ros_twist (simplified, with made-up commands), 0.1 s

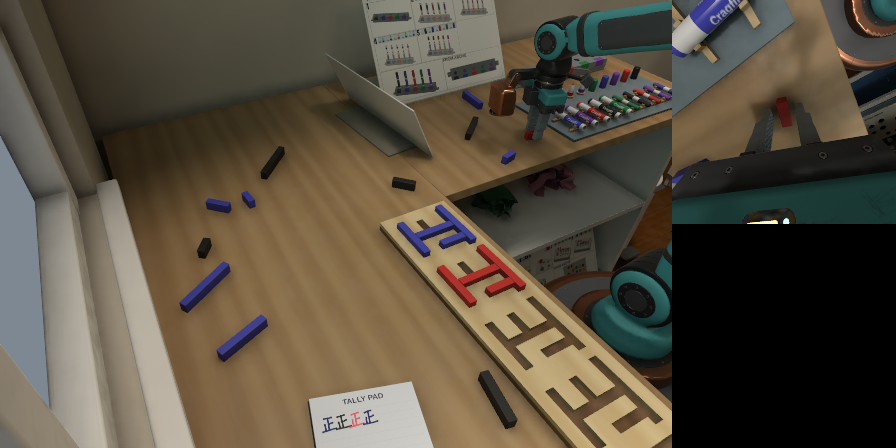R 446 -118 23, 0 0 -100, -76 65 0, 30. Base. Camera 92 987 644, 51 -56 -66, -74 -67 -1

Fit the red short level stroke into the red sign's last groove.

twist: {linear: {x: 0.001, y: 0.005, z: 0.000}, angular: {x: 0.00, y: 0.00, z: 0.00}}
gripper: {position: 0.000}
cmd_vel: {linear: {x: 0.000, y: 0.000}, angular: {z: 0.00}}
